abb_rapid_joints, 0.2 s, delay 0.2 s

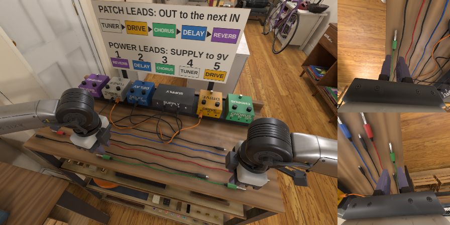R joints 107 38 -103 120 -79 81 -11, 432 -131 94, 0 1 -100, -100 -1 0, 20. L joints 108 62 -104 123 -82 87 -35, 427 288 94, 0 0 -100, 100 -8 0, 17. Torso joints 228. Base. Camera 237 19 517, 66 16 -73, 23 -97 0
T_ROB_R: MoveAbsJ [107.0,38.3,-103.3,119.7,-79.5,81.0,-11.5], vmax, fine, tool0;
T_ROB_R: g_MoveTo 20.4;
T_ROB_L: MoveAbsJ [107.7,62.2,-104.1,122.8,-82.5,87.0,-35.0], vmax, fine, tool0;
T_ROB_L: g_MoveTo 16.6;
Set_torso [227.9];
Set_base [0.0,0.0,0.0];

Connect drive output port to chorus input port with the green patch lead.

T_ROB_R: MoveAbsJ [104.6,38.2,-104.6,120.1,-82.6,79.4,-10.5], vmax, fine, tool0;
T_ROB_L: MoveAbsJ [104.8,62.2,-105.1,123.2,-85.5,84.7,-34.0], vmax, fine, tool0;
Set_base [0.1,0.0,0.0];
